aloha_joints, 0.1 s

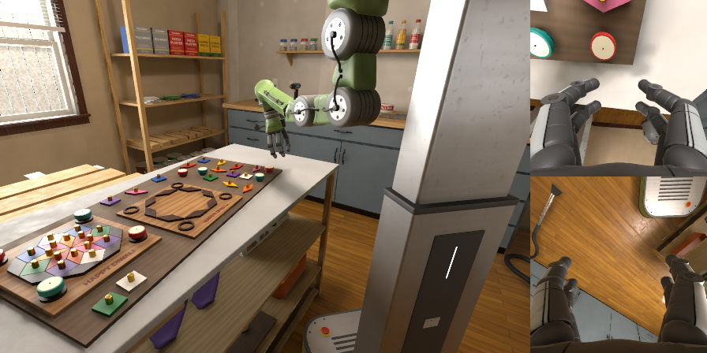R joints 44 -39 84 72 106 164 -28, 315 -425 147, 0 0 -100, 0 100 0, 126, tips 18 -74 147, 18 74 147, -18 74 147, -18 -74 147. L joints 16 -11 77 36 132 149 -106, 474 255 101, -13 -26 -96, 84 -54 3, 53, tips 18 34 146, 18 -35 146, -18 -35 146, -18 35 146. Torso joints 765. Base. Camera -613 558 442, 91 -19 -37, -20 -98 2
[0.282, -0.192, 1.350, 0.629, 2.309, 2.606, -1.849, 0.42, 0.018, 0.034, 0.146, 0.018, -0.035, 0.146, -0.018, -0.035, 0.146, -0.018, 0.035, 0.146, 0.774, -0.674, 1.468, 1.265, 1.849, 2.859, -0.496, 1.00, 0.018, -0.074, 0.147, 0.018, 0.074, 0.147, -0.018, 0.074, 0.147, -0.018, -0.074, 0.147, 0.765, 0.000, 0.000, 0.000]

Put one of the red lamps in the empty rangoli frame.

[0.351, -0.143, 1.265, 0.625, 2.333, 2.570, -1.806, 0.42, 0.018, 0.034, 0.146, 0.018, -0.035, 0.146, -0.018, -0.035, 0.146, -0.018, 0.035, 0.146, 0.774, -0.674, 1.468, 1.265, 1.849, 2.859, -0.496, 1.00, 0.018, -0.074, 0.147, 0.018, 0.074, 0.147, -0.018, 0.074, 0.147, -0.018, -0.074, 0.147, 0.765, 0.000, 0.000, 0.000]
